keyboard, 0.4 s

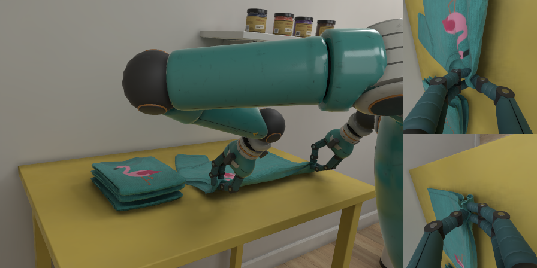R 388 340 1016, -35 80 49, 45 60 -66, 0, tips 0 -10 145, 12 3 145, -12 3 146. L 70 337 809, -34 79 51, 44 61 -65, 0, tips 0 9 145, 12 -5 147, -12 -5 146. Base. Camera 1138, 2 25 97, 100 -7 0

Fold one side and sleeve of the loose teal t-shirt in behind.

R> d14 f10 s23 i1 j1 L> d14 f11 s22
